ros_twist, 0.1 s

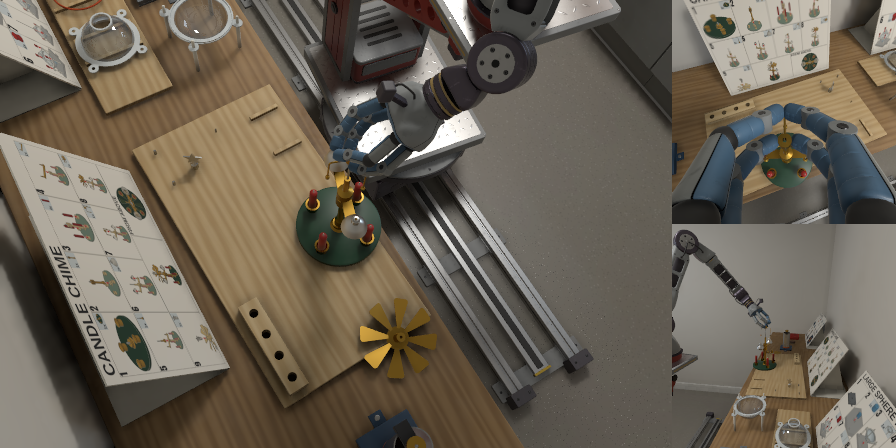R 520 -487 295, -13 -73 -67, -98 18 -1, 0, tips 18 -6 146, 18 7 146, -18 14 147, -18 -14 147. Base. Camera 928 -747 1143, -34 22 -92, 39 92 7

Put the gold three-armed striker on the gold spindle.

twist: {linear: {x: -0.004, y: 0.000, z: 0.000}, angular: {x: 0.00, y: 0.00, z: 0.00}}
gripper: {position: 0.000}
thumb: {thumb_x: 0.000, thumb_y: 0.000, thumb_z: 0.000}
index: {index_x: 0.000, index_y: 0.000, index_z: 0.000}
middle: {middle_x: 0.000, middle_y: 0.000, middle_z: 0.000}
ring: {ring_x: 0.000, ring_y: 0.000, ring_z: 0.000}
cmd_vel: {linear: {x: 0.000, y: 0.000}, angular: {z: 0.00}}
